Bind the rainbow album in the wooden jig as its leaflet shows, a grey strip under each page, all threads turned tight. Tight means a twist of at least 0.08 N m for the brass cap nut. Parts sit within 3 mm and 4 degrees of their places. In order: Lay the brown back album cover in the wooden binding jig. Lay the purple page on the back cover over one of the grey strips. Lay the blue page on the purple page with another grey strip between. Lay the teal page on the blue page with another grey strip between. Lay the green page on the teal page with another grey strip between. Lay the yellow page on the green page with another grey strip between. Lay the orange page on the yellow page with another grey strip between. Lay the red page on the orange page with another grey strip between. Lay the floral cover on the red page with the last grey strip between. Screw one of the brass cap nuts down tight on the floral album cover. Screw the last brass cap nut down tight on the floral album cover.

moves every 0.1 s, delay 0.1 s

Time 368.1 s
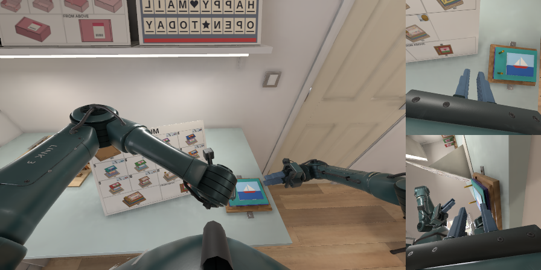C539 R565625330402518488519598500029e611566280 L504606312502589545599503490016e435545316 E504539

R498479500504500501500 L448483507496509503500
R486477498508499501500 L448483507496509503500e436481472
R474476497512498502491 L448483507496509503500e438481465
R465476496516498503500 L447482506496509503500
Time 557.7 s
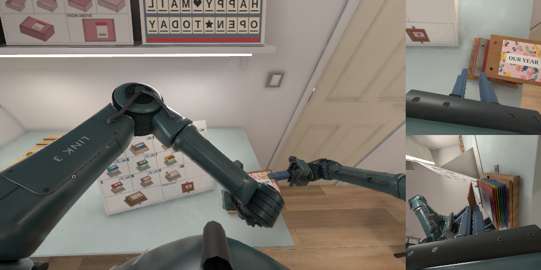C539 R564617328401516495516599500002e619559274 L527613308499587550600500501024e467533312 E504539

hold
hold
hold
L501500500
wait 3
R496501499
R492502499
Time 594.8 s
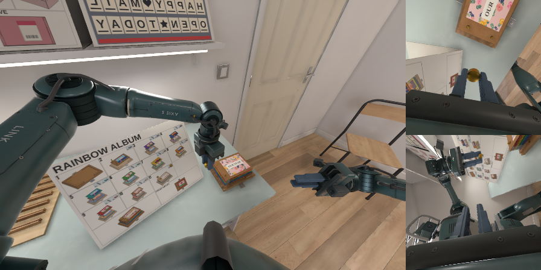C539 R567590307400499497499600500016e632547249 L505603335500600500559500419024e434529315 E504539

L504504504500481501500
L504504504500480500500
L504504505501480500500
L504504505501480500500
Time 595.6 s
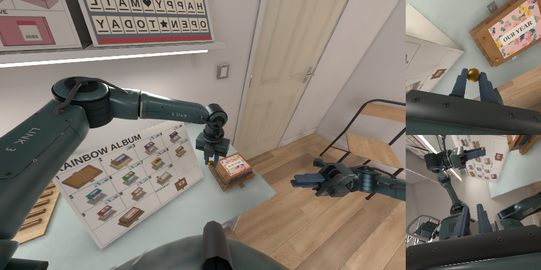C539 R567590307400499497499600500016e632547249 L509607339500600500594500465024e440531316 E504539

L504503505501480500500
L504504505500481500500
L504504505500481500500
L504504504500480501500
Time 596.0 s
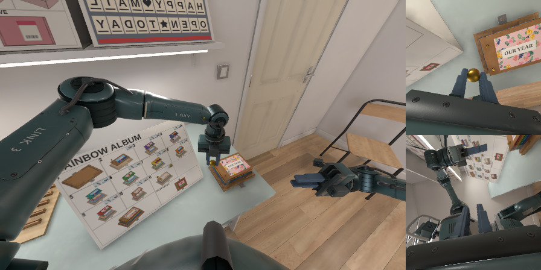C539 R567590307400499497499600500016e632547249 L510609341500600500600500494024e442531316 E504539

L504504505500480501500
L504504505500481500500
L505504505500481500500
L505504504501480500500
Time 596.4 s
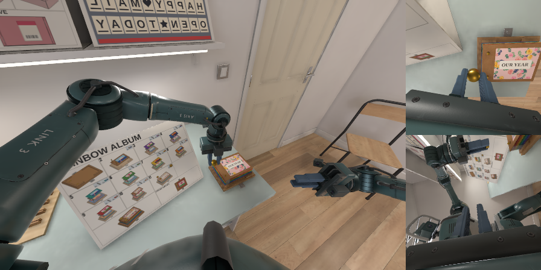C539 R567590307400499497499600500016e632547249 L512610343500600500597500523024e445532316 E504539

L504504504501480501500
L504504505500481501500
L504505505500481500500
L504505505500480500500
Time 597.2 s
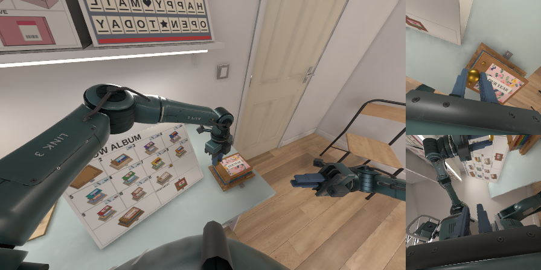C539 R567590307400499497499600500016e632547249 L516614347500600500566500575024e452535316 E504539

L504504504500481501500
L504504504500481500500
L504504505500480500500
L504504505500480500500
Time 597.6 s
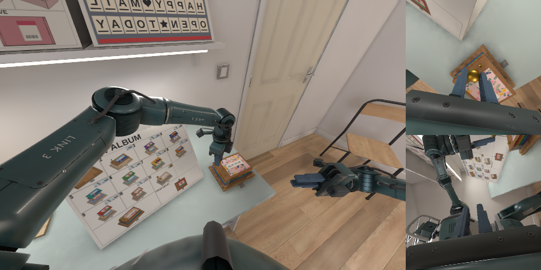C539 R567590307400499497499600500016e632547249 L518616349500600500541500591024e455536315 E504539

L504504505500481501500
L504504505500481501500
L505504504500481500500
L504504504501481500500
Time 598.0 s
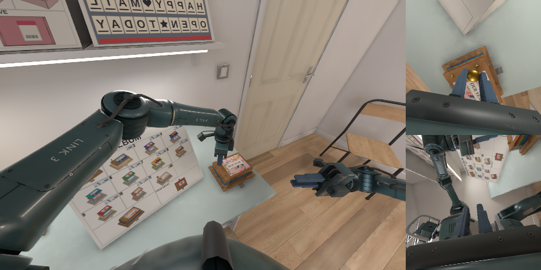C539 R567590307400499497499600500016e632547249 L519617351500600500517500598024e458538315 E504539

L504504505501480501500
L504504505500481501500
L504503504500484500500
L503503503500488500500
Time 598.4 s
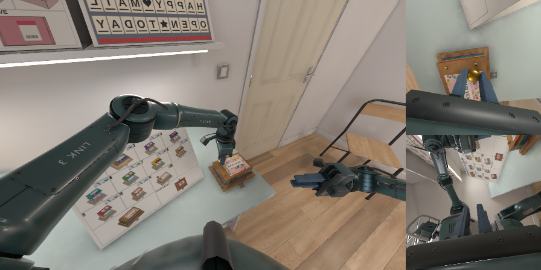C539 R567590307400499497499600500016e632547249 L521619353500600500487500599024e462540314 E504539

L502502502500493500500
hold
hold
hold
L497500500
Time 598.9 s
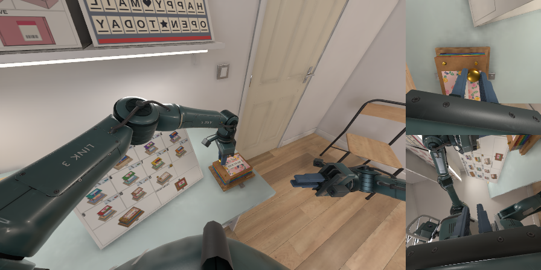C539 R567590307400499497499600500016e632547249 L522620354500600500480500598024e463541314 E504539

L495502499
L491503499
L490504498500499500500
L492505499
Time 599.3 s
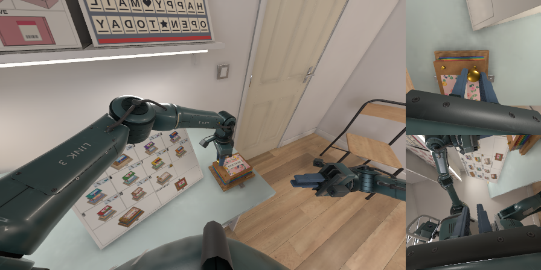C539 R567590307400499497499600500016e632547249 L518621353500600500480500598024e459540315 E504539

L495506499500500500500
L498505499
L499503500
hold
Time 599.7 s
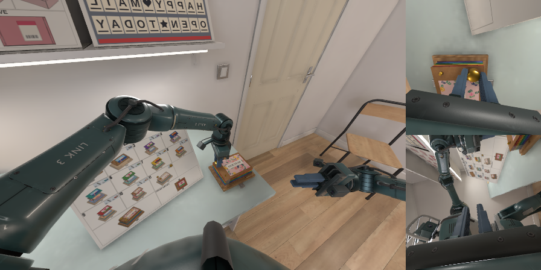C539 R567590307400499497499600500016e632547249 L517623353500600500480500598024e458541315 E504539

hold
L500501500500523500500
L500501500499546499500
L500501500499555499500
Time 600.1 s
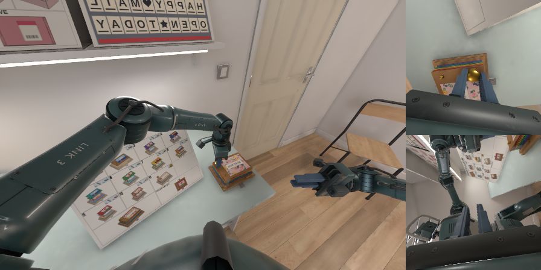C539 R567590307400499497499600500016e632547249 L517623353500600500512500599024e458542315 E504539

L500501500499555498500
L500501500499555498500
L500500501499556499500e499501499
L500500501500556499500
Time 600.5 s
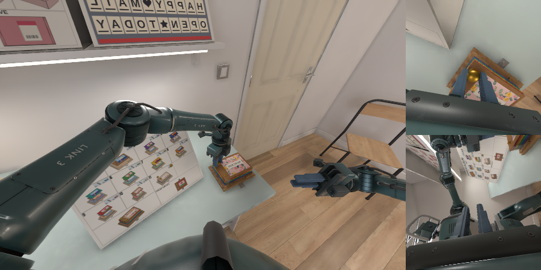C539 R567590307400499497499600500016e632547249 L517623353500600499581500559024e457543315 E504539

L500501501500556499500
L500500501500555498500
L501500501500555498500
L501500501500556498500
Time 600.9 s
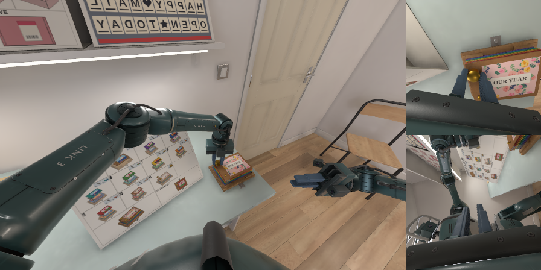C539 R567590307400499497499600500016e632547249 L517623353500600500598500482024e457544315 E504539

L501501500499556498500
L500501500499556498500
L500500500499556498500
L501500500499556499500
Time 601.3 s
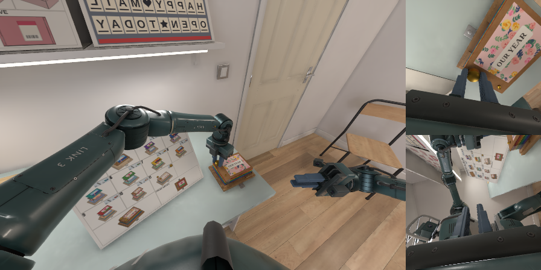C539 R567590307400499497499600500016e632547249 L517623353500600500554500416024e456546315 E504539

L501500500499556499500
L501500499499556498500
L500500499499556498500e497498500
L500500499499556498500
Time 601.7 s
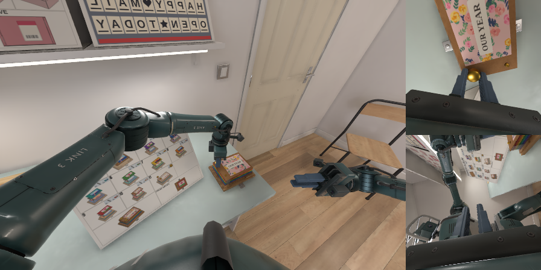C539 R567590307400499497499600500016e632547249 L517623353500600501485501401024e456547315 E504539

L500500500499555499500
L500500500499555499500
L500500500499556499500
L500500500499556499500
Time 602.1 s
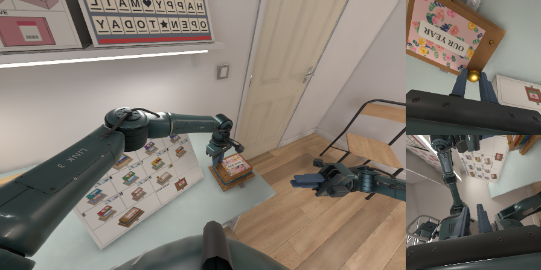C539 R567590307400499497499600500016e632547249 L517624353500600500412500452024e455548315 E504539

L500500500499556499500
L500500500499556499500
L500500500499556498500
L500500500500555498500
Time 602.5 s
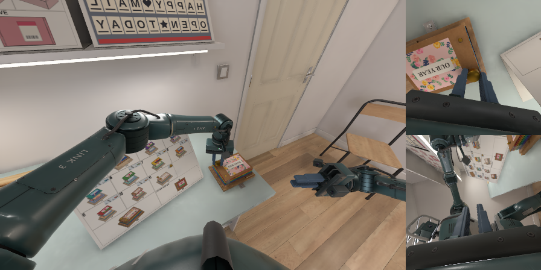C539 R567590307400499497499600500016e632547249 L517624353500600500405500531024e455549315 E504539

L500500500500552498500
L500500500500533499500
L500500500500513500510
L500500500500502500505
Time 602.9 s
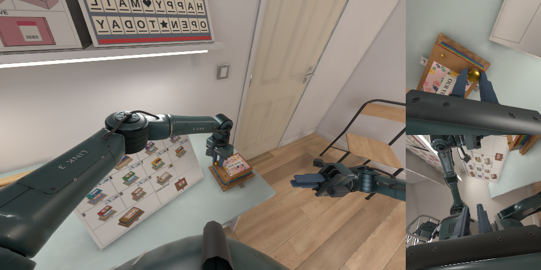C539 R567590307400499497499600500016e632547249 L517624353500600500432500573027e455549315 E504539

hold
hold
L500500500500496500500
L500500500500477500500
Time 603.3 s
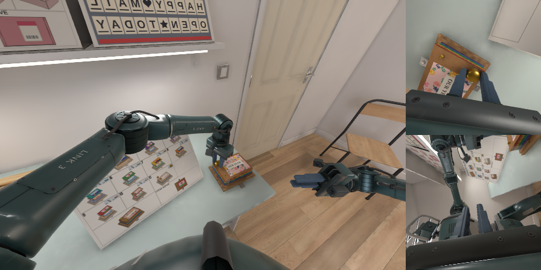C539 R567590307400499497499600500016e632547249 L517624353500600500430500571029e455549315 E504539

L500500500500457501500
L500500500500446501500
L500500500500444501500e501494500
L500500500500443501500
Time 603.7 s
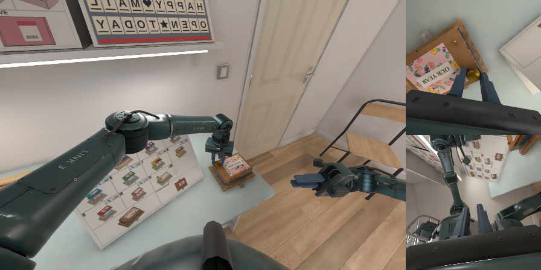C539 R567590307400499497499600500016e632547249 L517624353500600500400500508029e455548315 E504539

L500500500501444501500
L500500500501444502500
L500500500500443501500
L500500500500443501500
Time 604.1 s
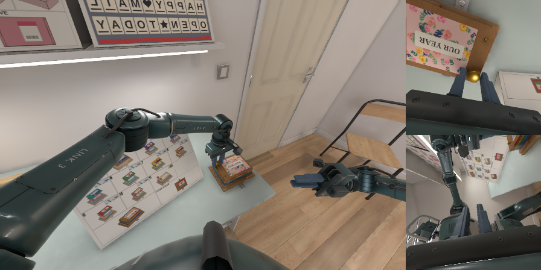C539 R567590307400499497499600500016e632547249 L517624353500600500427500432029e456547315 E504539

L499500500500443501500
L500500500501444501500
L500500500501444501500
L500500500500443501500
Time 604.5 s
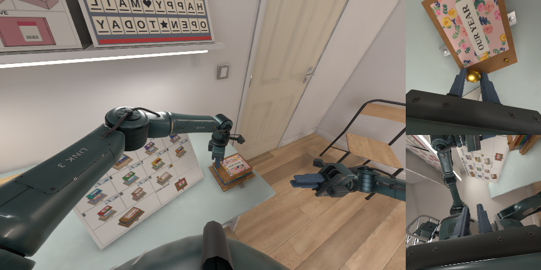C539 R567590307400499497499600500016e632547249 L517624353500600500500500400029e456547315 E504539

L500500500500444501500
L500500500500444502500
L500500500500444502500
L500500500501444501500
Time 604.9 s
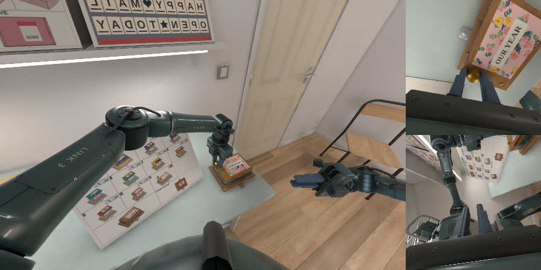C539 R567590307400499497499600500016e632547249 L517624353500600500574500433029e456546315 E504539

L500500500501443501500
L500500500500443502500
L500500500500444502500
L500500500501444501500e501493500
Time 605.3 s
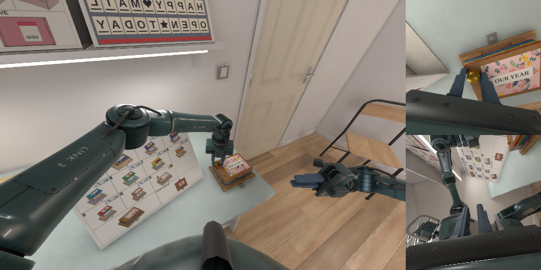C539 R567590307400499497499600500016e632547249 L517624353500600500600500509029e457545315 E504539

L500500500501443501500
L500500499500443501500
L500500500500444501500
L500500500500444501500
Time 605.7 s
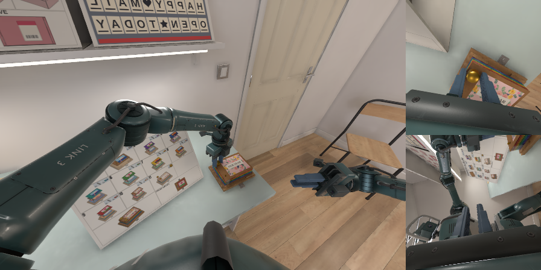C539 R567590307400499497499600500016e632547249 L517623353500600500561500579029e457542315 E504539

L500500500500443502500
L500500500500443502500
L500500500501448501500
L500500500501467501500
